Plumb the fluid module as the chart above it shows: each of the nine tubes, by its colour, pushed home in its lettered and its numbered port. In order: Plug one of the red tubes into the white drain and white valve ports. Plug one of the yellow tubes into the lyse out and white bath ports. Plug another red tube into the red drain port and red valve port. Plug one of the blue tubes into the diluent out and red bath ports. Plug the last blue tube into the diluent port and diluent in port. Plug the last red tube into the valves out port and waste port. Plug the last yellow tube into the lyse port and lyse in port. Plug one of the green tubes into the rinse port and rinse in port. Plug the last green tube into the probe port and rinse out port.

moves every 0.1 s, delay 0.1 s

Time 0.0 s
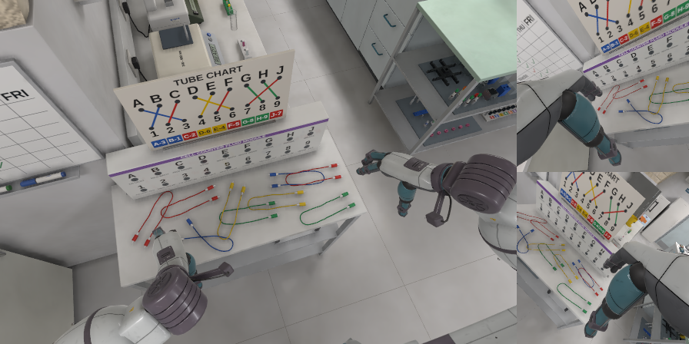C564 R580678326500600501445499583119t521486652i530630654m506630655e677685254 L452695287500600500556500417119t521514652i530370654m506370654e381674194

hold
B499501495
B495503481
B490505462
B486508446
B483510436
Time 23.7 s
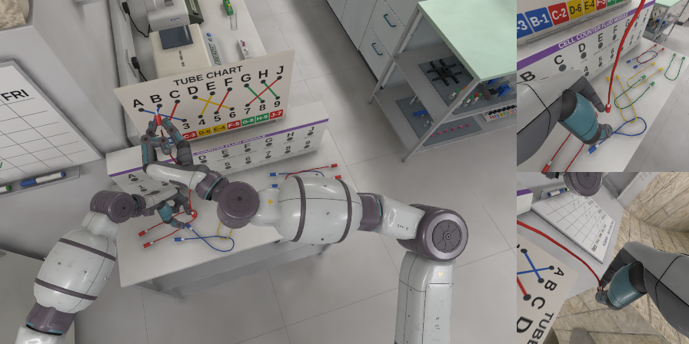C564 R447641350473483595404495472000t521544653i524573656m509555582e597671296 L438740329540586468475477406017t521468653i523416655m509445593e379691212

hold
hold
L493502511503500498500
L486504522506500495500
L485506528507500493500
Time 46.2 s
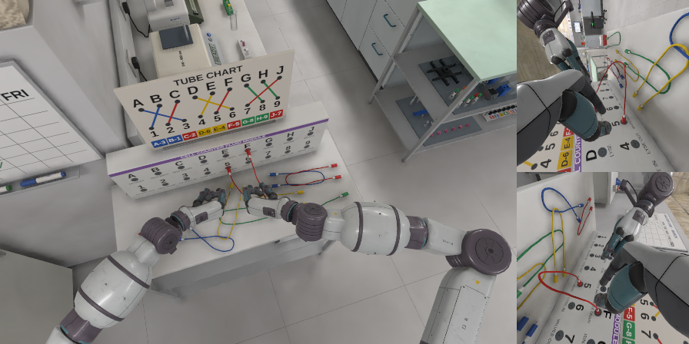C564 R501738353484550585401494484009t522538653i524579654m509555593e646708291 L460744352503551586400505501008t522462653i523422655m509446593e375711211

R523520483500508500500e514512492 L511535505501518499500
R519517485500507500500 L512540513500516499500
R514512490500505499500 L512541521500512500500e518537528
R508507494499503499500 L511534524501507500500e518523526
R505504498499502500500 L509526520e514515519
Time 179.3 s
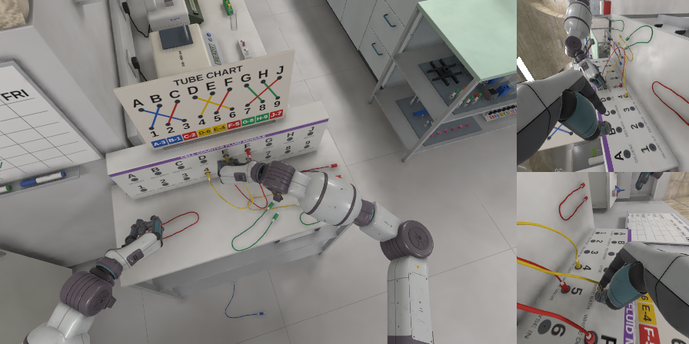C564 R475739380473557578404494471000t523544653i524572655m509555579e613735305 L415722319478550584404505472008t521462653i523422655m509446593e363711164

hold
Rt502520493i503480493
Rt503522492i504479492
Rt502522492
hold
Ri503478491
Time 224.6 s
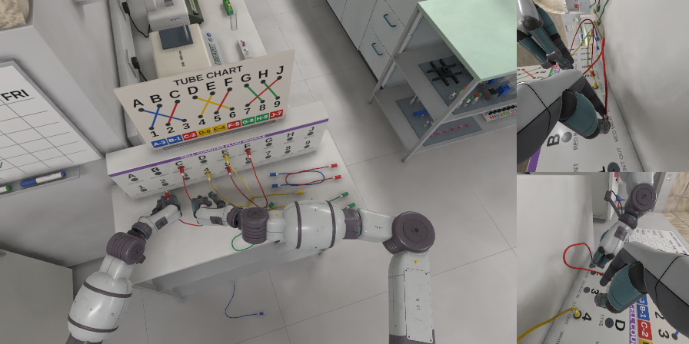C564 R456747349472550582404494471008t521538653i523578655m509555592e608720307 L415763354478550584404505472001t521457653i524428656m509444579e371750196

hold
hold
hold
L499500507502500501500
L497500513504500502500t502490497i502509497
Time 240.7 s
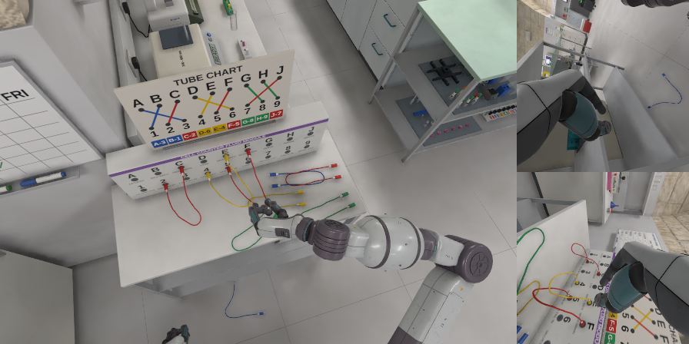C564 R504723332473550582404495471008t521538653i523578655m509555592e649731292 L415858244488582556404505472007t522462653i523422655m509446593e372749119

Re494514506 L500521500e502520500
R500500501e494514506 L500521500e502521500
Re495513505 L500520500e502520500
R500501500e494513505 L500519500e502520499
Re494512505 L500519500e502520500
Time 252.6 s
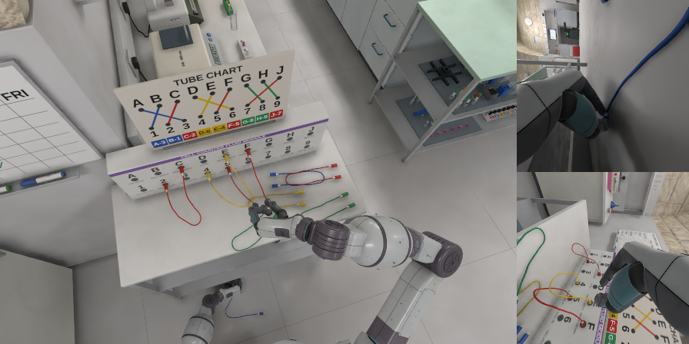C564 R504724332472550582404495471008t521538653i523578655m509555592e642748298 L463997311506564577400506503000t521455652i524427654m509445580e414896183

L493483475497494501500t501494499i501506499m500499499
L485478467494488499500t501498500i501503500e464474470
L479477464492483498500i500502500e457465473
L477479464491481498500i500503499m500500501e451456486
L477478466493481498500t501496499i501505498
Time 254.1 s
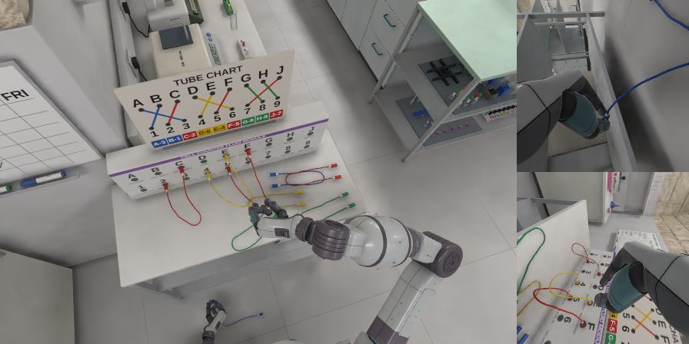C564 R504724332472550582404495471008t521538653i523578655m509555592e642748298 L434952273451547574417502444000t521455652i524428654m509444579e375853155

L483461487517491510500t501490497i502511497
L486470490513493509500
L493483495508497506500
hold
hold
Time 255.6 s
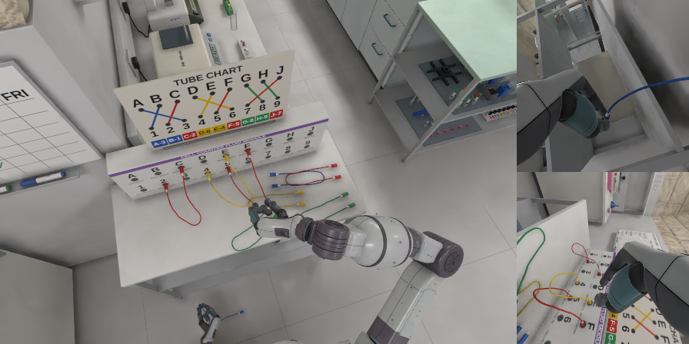C564 R504723332472550582404495471008t521538653i523578655m509555592e642747298 L426932267438521575424505436000t520455653i525428655m509444578e375848147

Re503495499 L500488500t501496499i500504498e503491494
Re504494498 L500486500i500504499m500500501e503490493
R500501500e504493497 L500484500m500500502e504489493
Re505492497 L500483500e504487493
R500501500e505491497 L500482501m500500502e504486494
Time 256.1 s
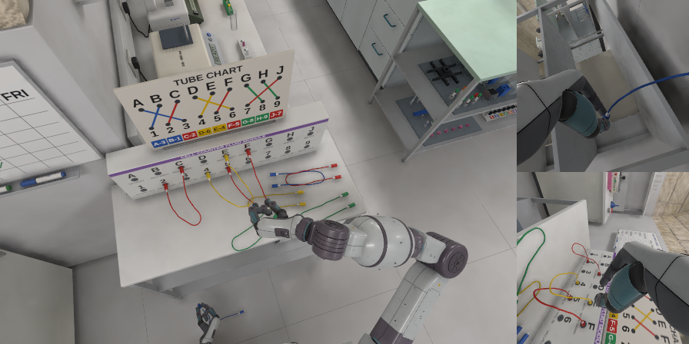C564 R504724332473550582404495471008t521538653i523578655m509555592e644745297 L426926267438521575424505436000t521456653i524427655m509444579e376843143

Re506490496 L500481500e504485493
Re506489495 L500479500e504484493
Re506488495 L500478500e504483493
R500501500e505489496 L500477500e505482493
R500501500e506488495 L500477500e505481492
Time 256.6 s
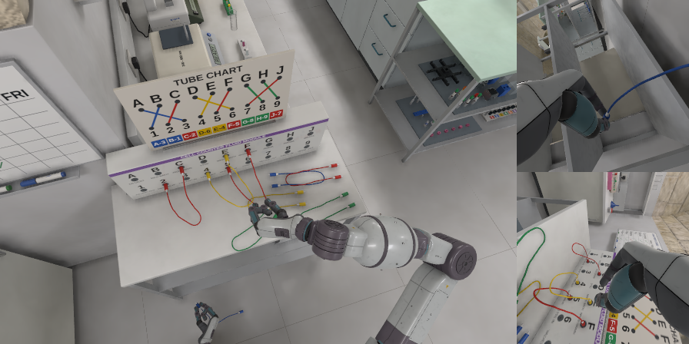C564 R504724332473550582404495471008t521538653i523578655m509555592e647738295 L426914267438521575424505436000t521456653i524427655m509444581e379833139

Re506487495 L500476500e505481493
Re506487495 L500476500e505481493
Re506487495 L500476500e505481493
Re506486494 L499478500e505482494
Re505486495 L500481500e506484495
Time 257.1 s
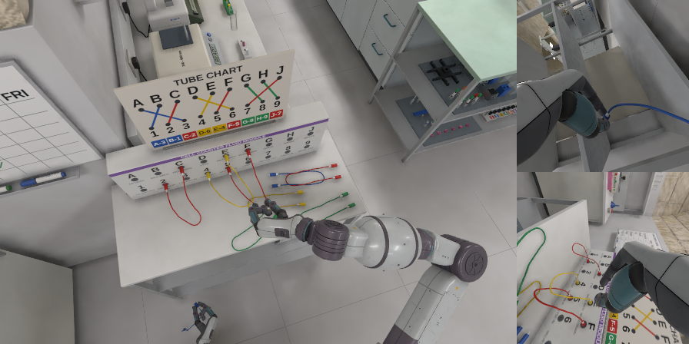C564 R504724333473550582404495472008t521538653i523578655m509555592e650731292 L426902267438521575424505435000t521453652i524430654m509444581e381823135

Re505486495 L500481500t500498500i500502499e506483495
R500500499e505485495 L500479500t500497499i500502499m500500499e506482494
R500500500e501499500 L500506500t500503501i500498501m500501512e504502500
Re497510503 Lt500500502i500499502e497513504
Li500500502
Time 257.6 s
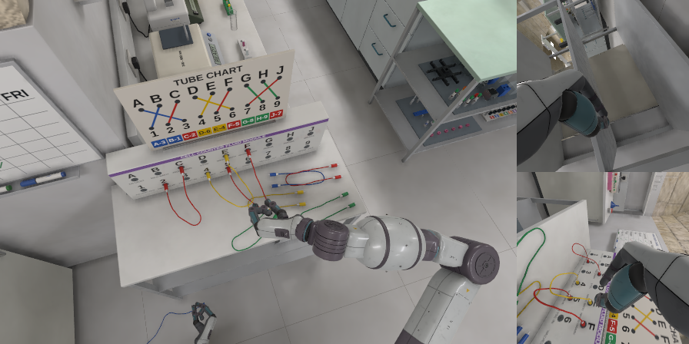C564 R505724332473550582404495472008t521538653i523578655m509555592e651729291 L426898267438521575424505436000t521452652i525431654m509446587e383822134

Lt500497501i500504501
Lt500498499i500503499
L501501498498501499500t500498499i500503499
L501506498492502494500t500503499i500497499
L501509498487504490500t500508500i499492500
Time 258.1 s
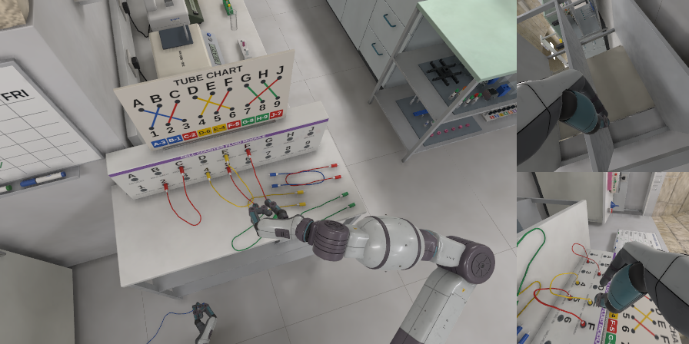C564 R504724332473550582404495471008t521538653i523578655m509555592e650729291 L426899267438522575423505436000t521451653i525433655m509445593e382821134

L502511497483505487500t500511500i499489500
L502513496481506486500
L502514496480506485500
L501514497480507485500
L502514497480506486500
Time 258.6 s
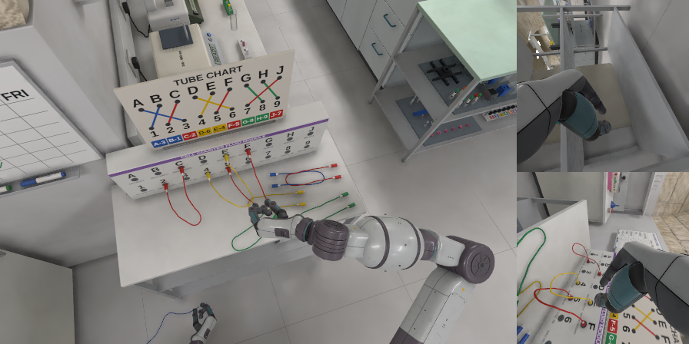C564 R504724333473550582404495472008t521538653i523578655m509555592e650729291 L427907265454558568419504442008t521462653i524422655m509445593e373808140

L501512498482506487500
L501511498484505488500
L500508498488504490500
L499504499493502495500
L499502499
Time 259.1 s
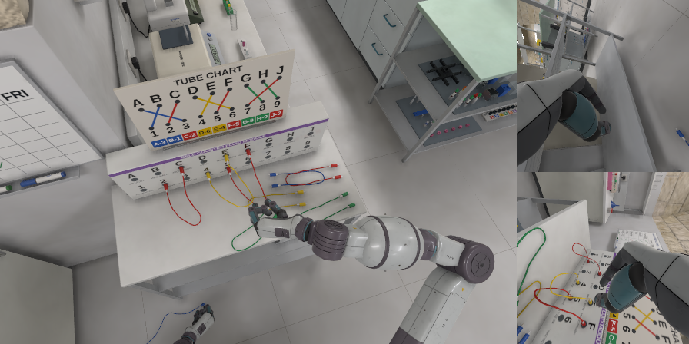C564 R504724333473550582404495472008t521538653i523578655m509555592e650729291 L429913263473581552415505448008t521462653i524422655m509445593e368800149

hold
hold
L491501495499491499500e500499494
L481503488499481498500e502499487
L474504483499474498500
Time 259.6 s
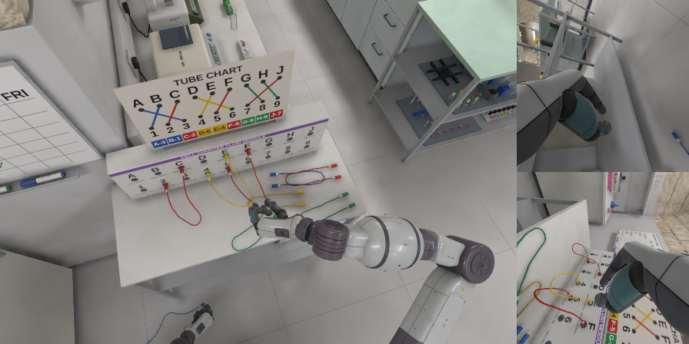C564 R504724333473550582404495471008t521538653i523578655m509555592e650730291 L426914262470582548419505441008t521462653i524422655m509445593e368800147

L471503483500472499500
L471503482499471499500
L470503482499470499500
L469503482499470500500
L470504482499471500500
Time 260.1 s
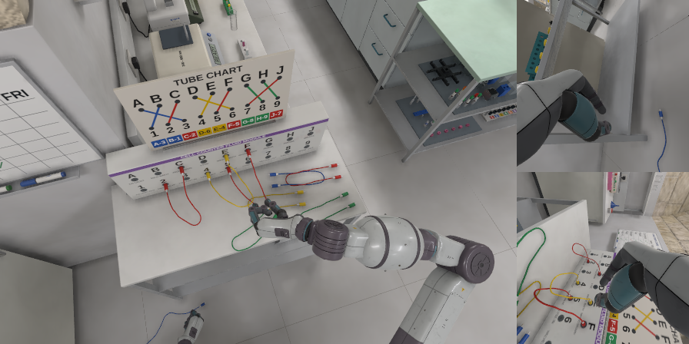C564 R504724333473550582404495471008t521538653i523578655m509555592e650729291 L411916252454584528457506410008t521462653i524422655m509445593e369799142

R500500500 L474503485499474500500
L478503488499479500500
L487502493499487500500
hold
L500499500
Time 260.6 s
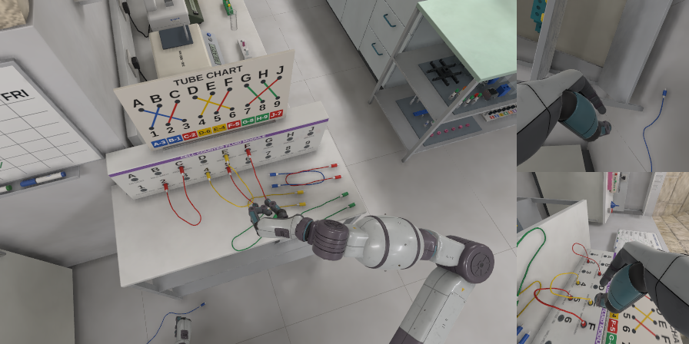C564 R504724333473550582404495471008t521538653i523578655m509555592e650729291 L400918245449585510490505401008t521462653i524422655m509445593e370801141

hold
hold
hold
R500499500 L500501500
Re499502501 L500503500e500503500
Re499504501 L500507500e500507500
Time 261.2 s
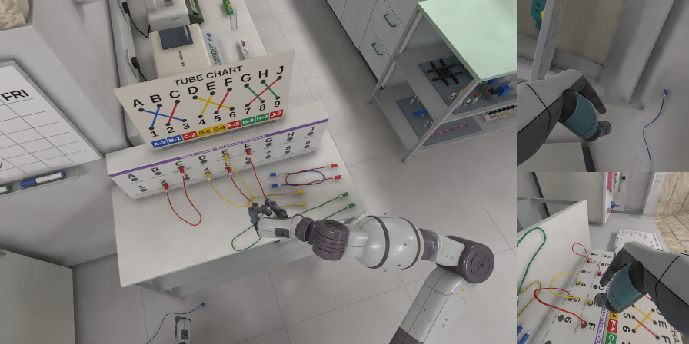C564 R504724333473550582404495471008t521538653i523578655m509555592e650729291 L400917245448585509491505401008t521462653i524422655m509445593e370801141

R500500500e498506502 L500510500e499510500
Re497507503 L500512500e499512500
R500499499e496510504 L500514499e499514501
Re495511505 L500517500e498516502
R500499500e495512505 L500519500e498518503
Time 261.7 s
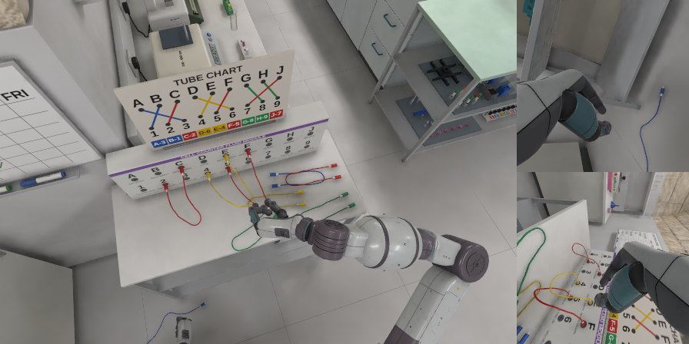C564 R504724332473550582404495471008t521538653i523578655m509555592e649734293 L401925245448585509491505401008t521462653i524422655m509445593e370808141

Re494513505 L499520500e498519503
Re494513505 L499522500e498520502
Re494514506 L500522500e498521503
R500499500e494513505 L500522501e498521503
Re493513505 L500522500e498520503
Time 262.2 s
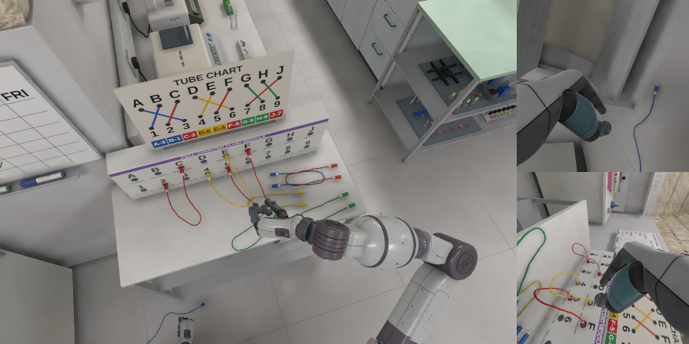C564 R504724333473550582404495471008t521538653i523578655m509555592e646741296 L400936245448585509490505401008t521462653i524422655m509445593e369819143

Re493512505 L500521500e499520502
R499500500e494511505 L500519500e499519502
Re494510504 L500518501e499518502
R500501501e495509503 L500517501e499516502
Re496507502 L500515500e500514501
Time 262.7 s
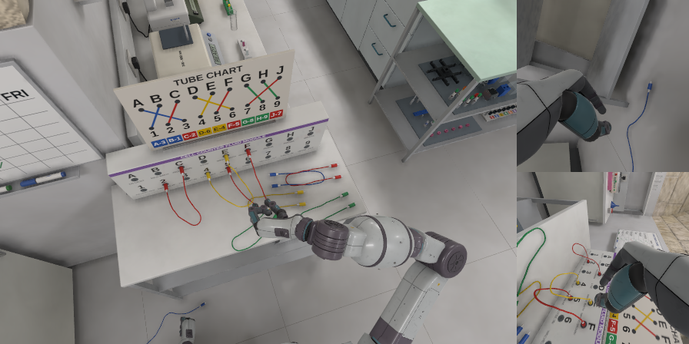C564 R504724333473550582404495471008t521538653i523578655m509555592e643747298 L400946245448585509490505401008t521462653i524422655m509445593e368828144

Re497506502 L500513500e501512500
Re497504501 L500510500e501510499
L500508500
hold
hold
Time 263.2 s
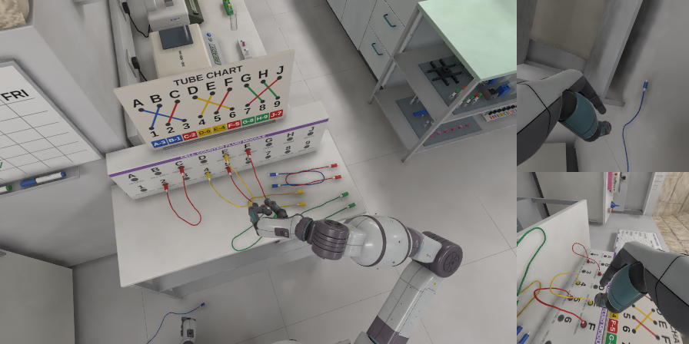C564 R504724333472550582404495471008t521538653i523578655m509555592e642748298 L400950245448585509490505401008t521462653i524422655m509445593e369832144

hold
R500501500 L500501500
hold
hold
L485506496499495503500
L470513492498489506500
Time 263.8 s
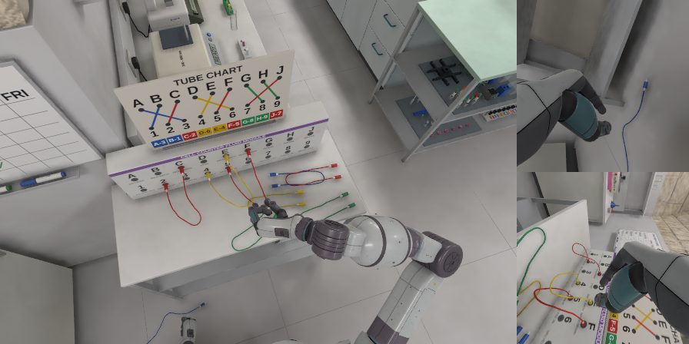C564 R504724333472550582404495471008t521538653i523578655m509555592e642748298 L400951245448585509490505401008t521462653i524422655m509445593e369833144

L459518489497485509500
L456520488497483510500
L453521487496482510500
L452521487496482510500
L451520487496482511500
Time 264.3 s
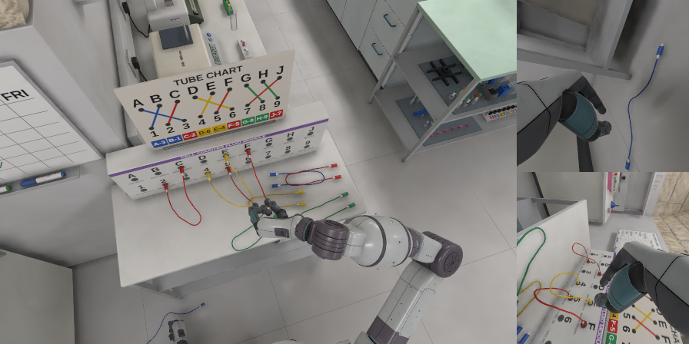C564 R504724333472550582404495471008t521538653i523578655m509555592e642748298 L378960239436576489518500402008t521462653i524422655m509445593e373842144

L452521487496482511500
L452521487496482510500
L452521488497482510500
L452523487497482511500
L455526486496483511500
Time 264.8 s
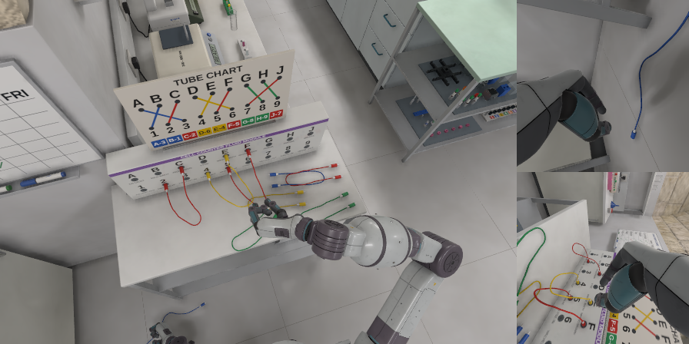C564 R504724333472550582404495471008t521538653i523578655m509555592e642748298 L355968232432565466545500410008t521462653i524422655m509445593e378853146

L461531485496484510500
L468536485497486508500e534547508
L478535486498489506500e538547503
L486529487499493505500e534538502
L493516493499497504500e519519502
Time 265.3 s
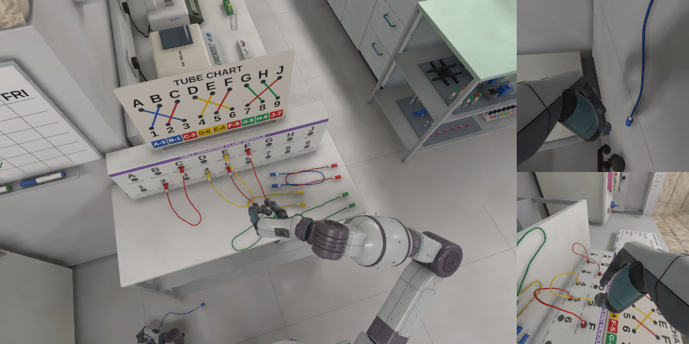C564 R504724333472550582404495471008t521538653i523578655m509555592e642749298 L337985223435552444567504426008t521462653i524422655m509445593e395877151

Le508508501
L499501500500500500500
hold
L500500500
L500501499
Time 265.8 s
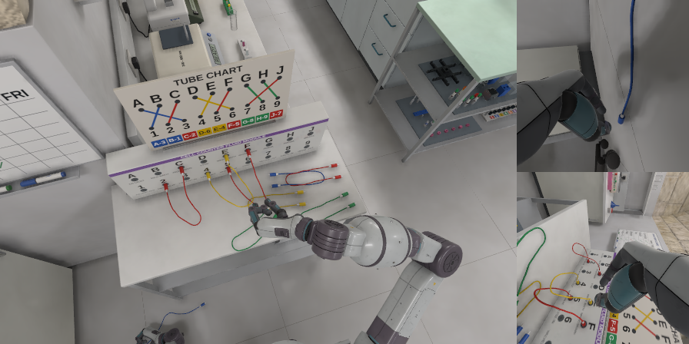C564 R504724333472550582404495471008t521538653i523578655m509555592e642749298 L335987222435550442569505427008t521462653i524422655m509445593e397879151

L499509496500502500500e508506496
L498518493500505500500e515512494
L499523493
L499519496501503501500
L500512500
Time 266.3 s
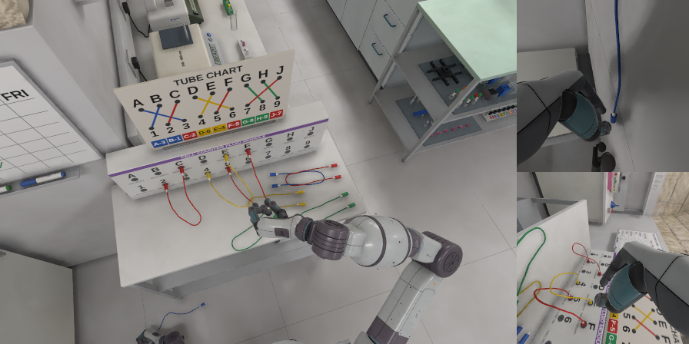C564 R504724332472550582404495471008t521538653i523578655m509555592e642749298 L334994220433550445566505425008t521462653i524422655m509445593e402884151

L500505499500501500500
hold
hold
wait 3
L500501500
L500502500
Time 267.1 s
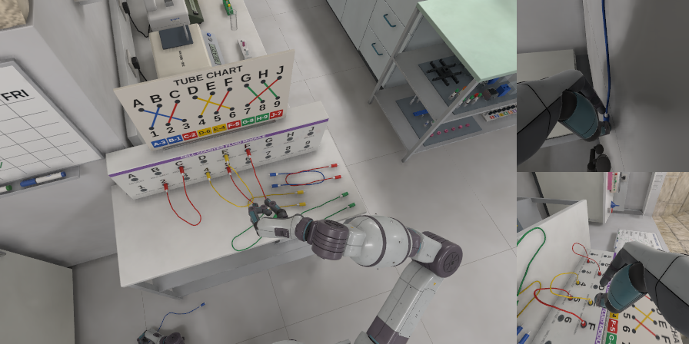C564 R504724333472550582404495471008t521538653i523578655m509555592e642749298 L334996220432550446565505424008t521462653i524422655m509445593e402884151

L500503500
L500503500
L500503500
L500500500
hold
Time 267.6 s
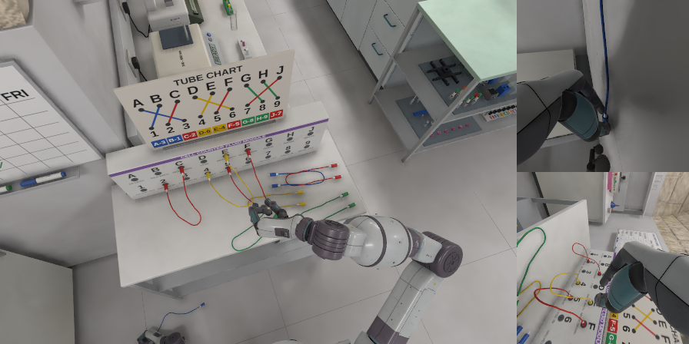C564 R504724332472550582404495471008t521538653i523578655m509555592e642749298 L334997220432550446565505424008t520462653i523422655m509445593e403885152

Lt502499501
hold
hold
hold
Lt502499499
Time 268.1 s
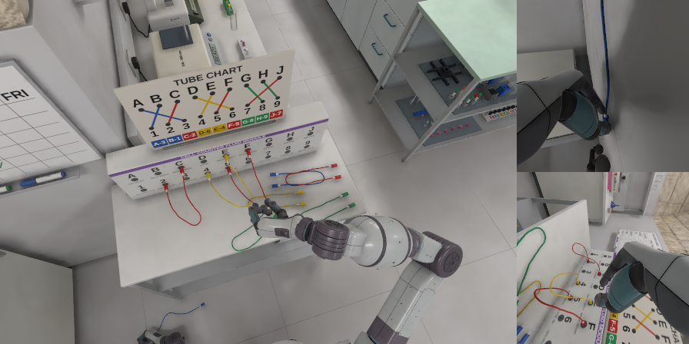C564 R504724333472550582404495471008t521538653i523578655m509555592e642749298 L335996220432550446565505424008t521462654i524422655m509445593e402885152

hold
L500502500
L501503500
L501503500
hold
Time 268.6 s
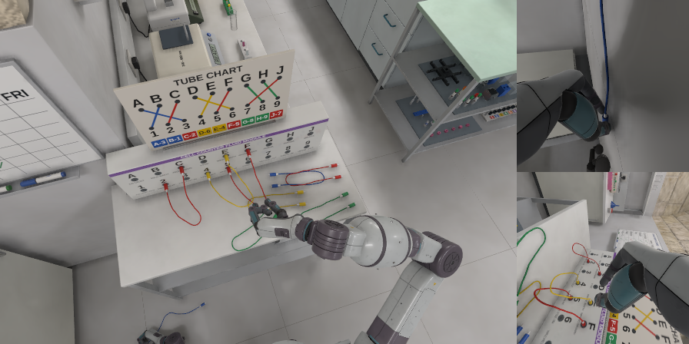C564 R504724333472550582404495471008t521538653i523578655m509555592e642749298 L334997220432550446565505424008t520462653i524422655m509445593e403885152

Lt503500500
hold
Lt502498500i500503500
Lt501496500i500505500
Li501505500
Lt501495500i501507500
Lt501496500i501508499
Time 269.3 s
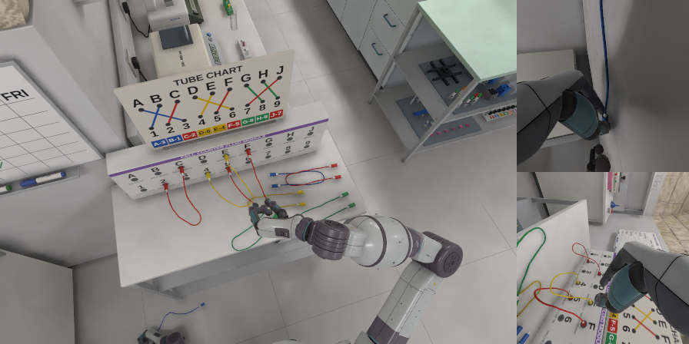C564 R504724333472550582404495471008t521538653i523578655m509555592e642749298 L334997220432550446565506424005t520460653i523423656m509445593e403885152

Lt501496500i501509499
Lt501496500i502510499
Lt501500500i501509499
Lt501496499i501509497m500500499
Lt501491497i502512495m500501496
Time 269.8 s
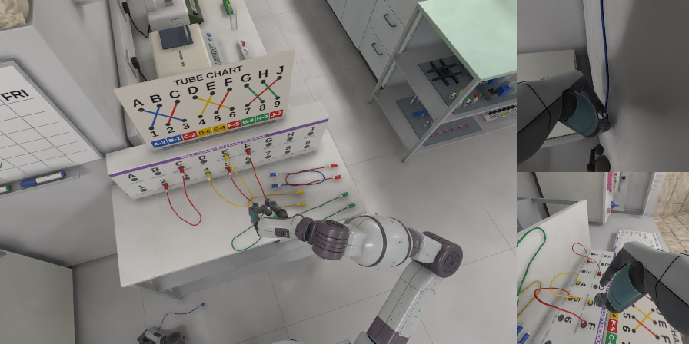C564 R504724332472550582404495471008t521538653i523578655m509555592e642749298 L334997220432550446564506424001t521457653i524427657m509445593e403885152

Lt502487496i503516494
Lm500500496
Lm500500496
Lt501490497m500500496
Lm500500496
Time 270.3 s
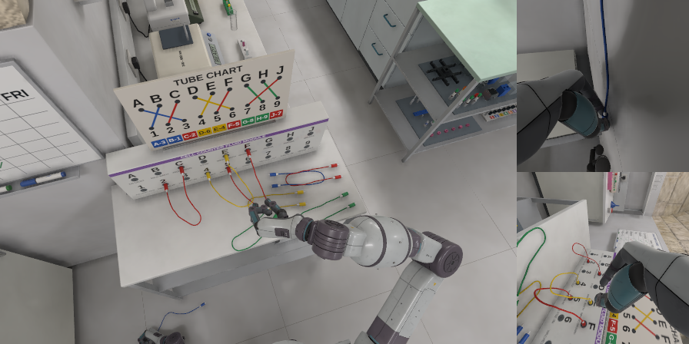C564 R504724332472550582404495471008t521538653i523578655m509555592e642749298 L334997220432550446564506424000t521455653i524427656m509446586e403885152

Lm500500496
hold
L502499499m500500496
L502488499499500500500
L504474501498502502500m500499497
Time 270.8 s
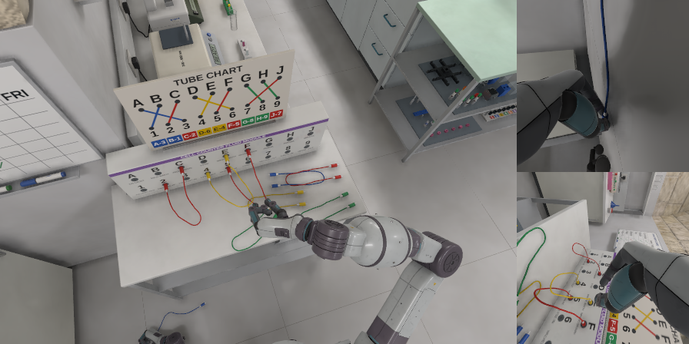C564 R504724333472550582404495471008t521538653i523578655m509555592e642749298 L335995220432549446564506424000t521456653i524428656m509446581e402884151

L509464506498508506500t501492498i501512497
L516463510499515509500t502491497i502513496m500499499
L521468513500520511500t501489497i502514496m500499499
L522473514501523512500t502487496i503514495e487481486
L522475514501524512500e486481489
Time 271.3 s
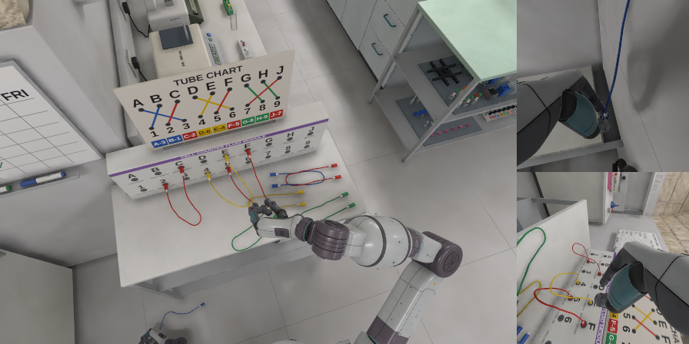C564 R504724333472550582404495471008t521538653i523578655m509555592e642749298 L341979225416540462545512412000t521457653i524429656m509444579e397876143

L521475513501525512500e486481491
L521475514501525512500t501488497e486480492
L521475514501525512500
L520475514500525512500
L520475515501525512500
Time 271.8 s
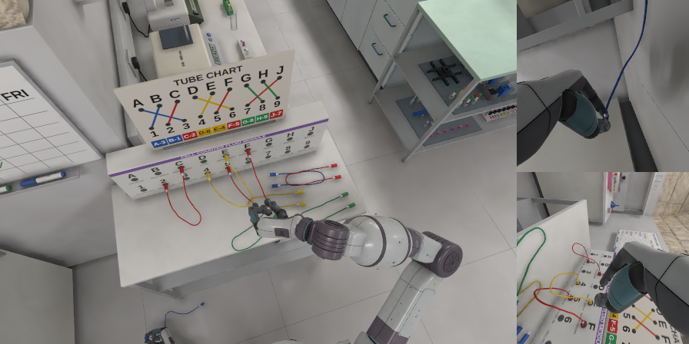C564 R504724333472550582404495471008t521538653i523578655m509555592e642749298 L352966233402521502502518402000t521457653i525429656m509444578e390867138

L519475515501525512500t502487496i501513496
L519476514501525512500
L518475514501525512500
L518475514501525512500e483478507
L517475515501526512500e482477509
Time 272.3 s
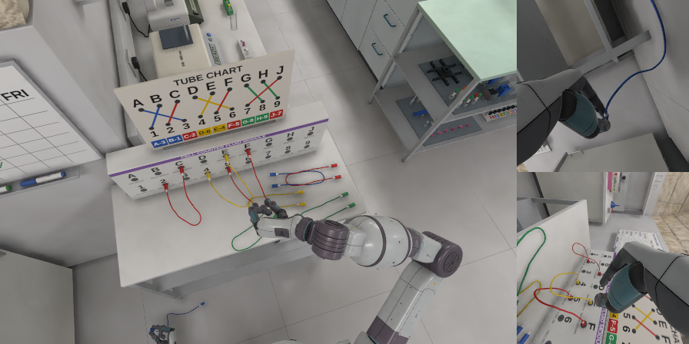C564 R504724333473550582404495471008t521538653i523578655m509555592e642748298 L363951243412500547454514413000t521457653i524429656m509444578e381854138

L516475515501525512500e483478510
L515478513501523511500
L512482511501519509500
L506490507
L501496503500504502500
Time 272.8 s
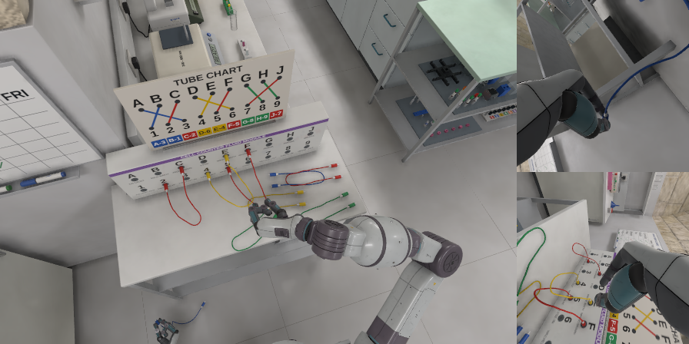C564 R504724333473550582404495471008t521538653i523578655m509555592e642748298 L370941250433487573426506433000t521457653i524429656m509444578e374845142

Lt502490497i502511496
Lt502494499i501507498
Lm500500501
L500499500m500501502
L500498500t501493498m500501503e502500496
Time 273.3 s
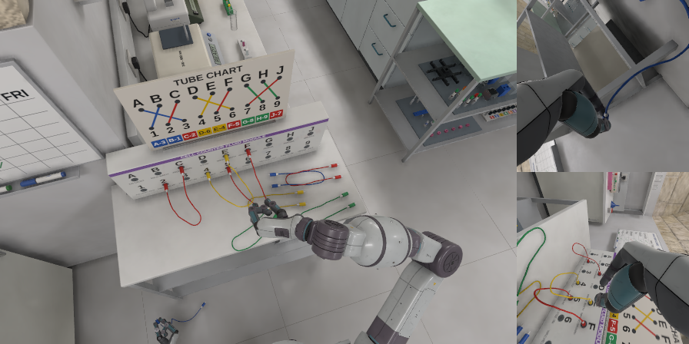C564 R504724333472550582404495471008t521538653i523578655m509555592e642749298 L370940250434486573425505434001t522457654i524428656m509444579e374845142

Re501498500 L500496500e504499493
R500501500 L501494500e504497492
Re502497499 L500492500e503496493
Re502496499 L500491500e503494493
Re503495498 L500488500e503493493
